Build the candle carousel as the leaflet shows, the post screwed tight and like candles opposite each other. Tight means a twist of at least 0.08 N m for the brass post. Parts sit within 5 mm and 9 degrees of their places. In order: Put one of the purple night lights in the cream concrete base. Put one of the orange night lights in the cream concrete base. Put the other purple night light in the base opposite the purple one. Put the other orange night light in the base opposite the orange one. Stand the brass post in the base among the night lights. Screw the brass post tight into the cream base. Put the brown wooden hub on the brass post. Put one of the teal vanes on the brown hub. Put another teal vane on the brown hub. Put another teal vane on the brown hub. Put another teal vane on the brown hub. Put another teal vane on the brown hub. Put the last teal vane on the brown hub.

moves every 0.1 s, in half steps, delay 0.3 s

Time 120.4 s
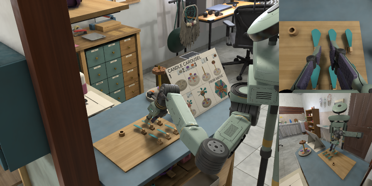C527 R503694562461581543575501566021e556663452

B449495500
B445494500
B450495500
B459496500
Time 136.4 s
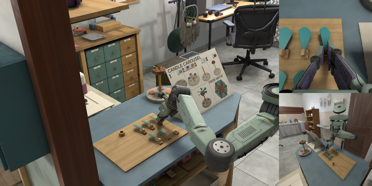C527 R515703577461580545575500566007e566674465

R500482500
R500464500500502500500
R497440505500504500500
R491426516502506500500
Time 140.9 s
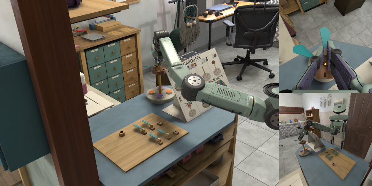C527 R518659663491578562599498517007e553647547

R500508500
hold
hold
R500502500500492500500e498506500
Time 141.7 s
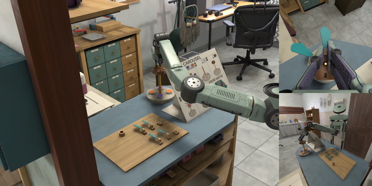C527 R518662663489578562598498521007e552649546

R493500497500462500500
R493500497500462500500
R493500495500462500500
R493500495500462500500
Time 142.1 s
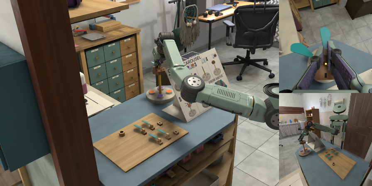C527 R517662662477578558592498539007e552646545

R495500495500462500500
R495498495500462500500
R495500493500460500500
R495500493500460500500
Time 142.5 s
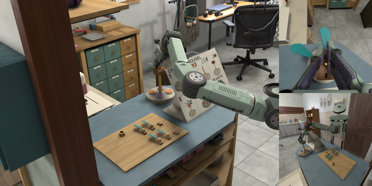C527 R515662661462578550578497563007e554642546

R497500495498462500500
R497498495498464500500
R497498495500466500500
R497500495500474500500
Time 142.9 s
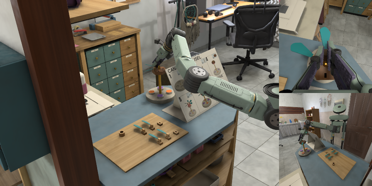C527 R514662660450578538557497582007e557638551

R499500496500482500500
hold
R500500500
hold
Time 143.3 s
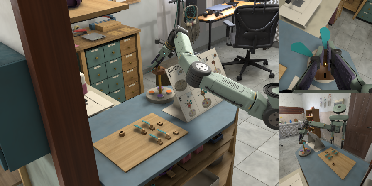C527 R513662659443578525536497593007e560636557

hold
R500500500500500500510
R500500500500500500506
hold
hold
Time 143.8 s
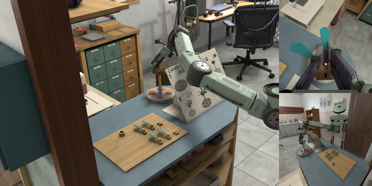C527 R513662659441578522532497595007e561635558

hold
hold
R500482500
R500460500
R498430498500502500500e515484513
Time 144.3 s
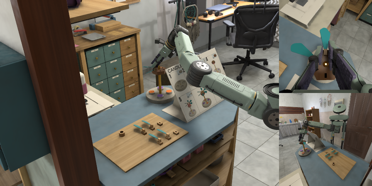C527 R513662659441578522532497595013e561635558

R489420488500506500507e510486510
R464442462500510500500e491492475
R438472435498512500500
R420500416498512500500
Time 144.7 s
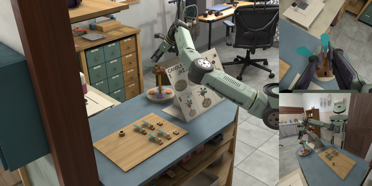C527 R513649658442578523534497594013e563632560

R422514415500512498500
R428524412500512498500
R437526408498512498500
R452530401498514500500
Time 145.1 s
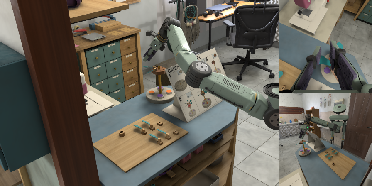C527 R498647643444578527542498591020e557633546

R471530396500514500500
R493532391500514498500
R509532392498514498500
R526534393498514498500e501538384
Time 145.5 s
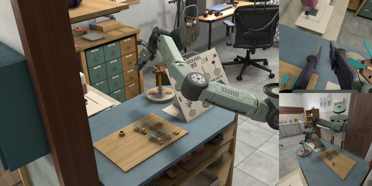C527 R489652625447579531550499587020e552637531

R536534395498512498500
R545532399497512496500
R552532400497512496500
R556532401497512496500
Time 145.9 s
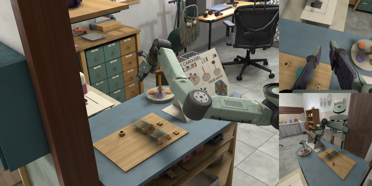C527 R492659602450579536558499581020e551644505

R555532406500512498500
R556532403498512498500
R557530405497512496500
R558532403497512496500
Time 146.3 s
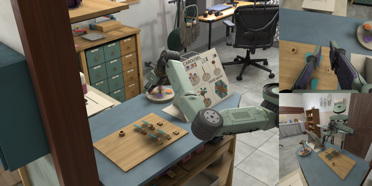C527 R504666579454579540566500575020e559654476

R555534406497512496500
R552550412497512496500
R546564422497510496500e567574438
R532580445499506496500e555578459
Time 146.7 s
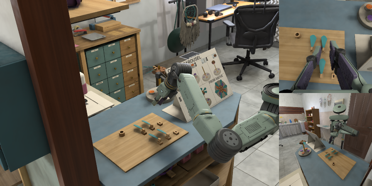C527 R514672562458580543571500570020e569661462

R520586467500504498500
R510572488
R504548497
R500528500
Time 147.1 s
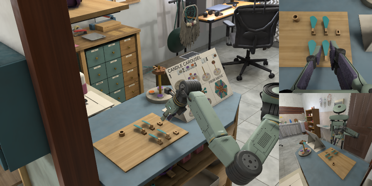C527 R523688547461580545575500566020e585679448

R500514500
R500506500
hold
hold
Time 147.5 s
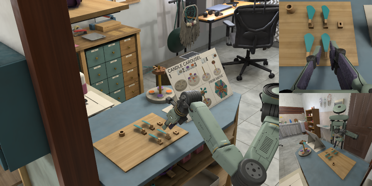C527 R523695547461581545576500566020e587684447

hold
R502516500
R504532499
R504540499
R502534500498500500500
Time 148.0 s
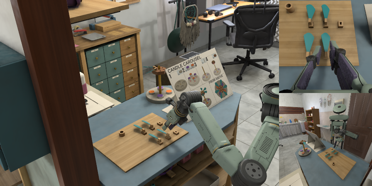C527 R523695547461581545576500566020e587684447

R500522500
hold
hold
R500500500500500500480
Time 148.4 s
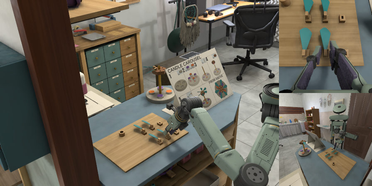C527 R524703546461581544576500565020e589688447

hold
hold
hold
hold
hold
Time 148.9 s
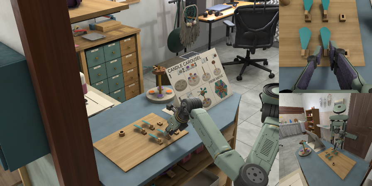C527 R524703547461581544576500565012e589688447

hold
hold
hold
hold
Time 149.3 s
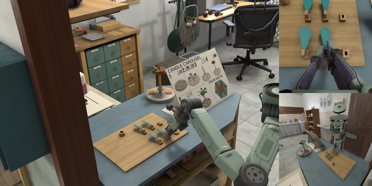C527 R524703547461581544576500565007e589688447

R500482500
R500462500
R497440507500502498500
R491428518500504500500
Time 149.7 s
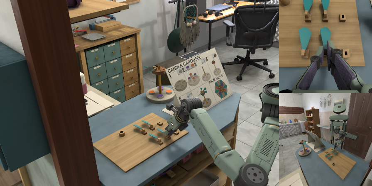C527 R524703547461581544576500565007e589688447

R476430545500508500500
R461440573502510500500
R453454591502512500500
R450460596502512502500
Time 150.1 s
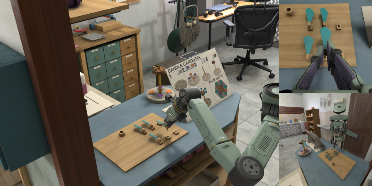C527 R523690549462581545577500564007e584681448

R450462598501510504500
R452464595501510504500
R452466595502510502500
R450466596502510502500
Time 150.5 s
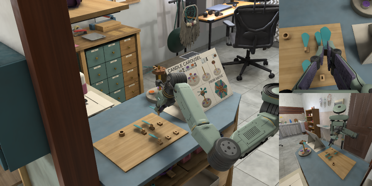C527 R513680568467581548582499557007e568670462

R450466596503510504500
R450464598503510504500
R454466597502510502500
R457464600500510502500
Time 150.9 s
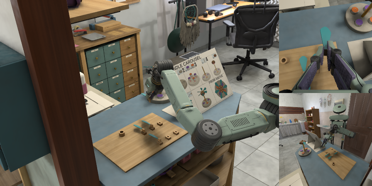C527 R501672591471581552587499549007e554661485

R465464601501510504500
R475464603503510504500
R488464606503512504500
R501464606500512502500
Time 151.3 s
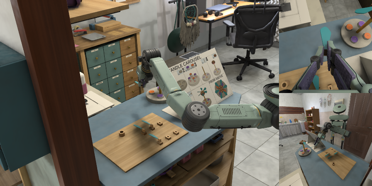C527 R493665609475581554590499543007e549655502

R518464602500512502500
R534464601503512504500
R551468594503510504500
R564472587502510502500e517486566
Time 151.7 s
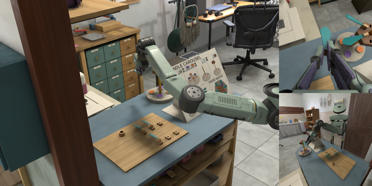C527 R492657631480580557594499535007e549648525

R571474582500510502500e520488559
R575480581500512500500
R569498572500510500500
R559518560502508500500
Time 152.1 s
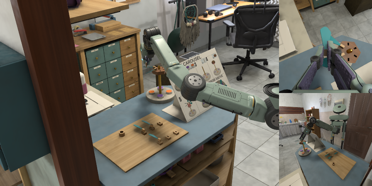C527 R505650652484579559597500526007e553643545

R536530538
R513530516
R503522504500502500500
R500512500
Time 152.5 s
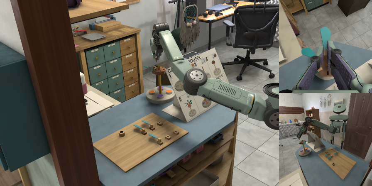C527 R517652665487579560598500521007e556643552

hold
hold
R500500500
hold
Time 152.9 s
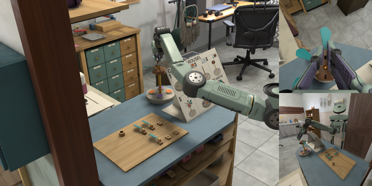C527 R517655665488579560598500520007e555645552

R500502500
R502504498
R501508494500498500500
R501510494
R501512494498498498500
R503512495
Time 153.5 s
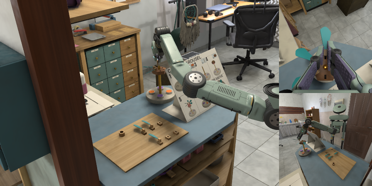C527 R518655665487579560598500520007e555645552

R503510495
R501510496
R499512496500498500500
R500512498
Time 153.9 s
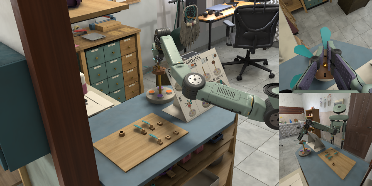C527 R518658664487579559598500522007e554646550

R500512500
R500512500
R500512500
hold
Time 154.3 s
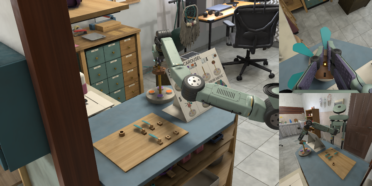C527 R518660663486579559597500522007e553648548

hold
R500500500
R498500500500494500500
R496500501500486500500
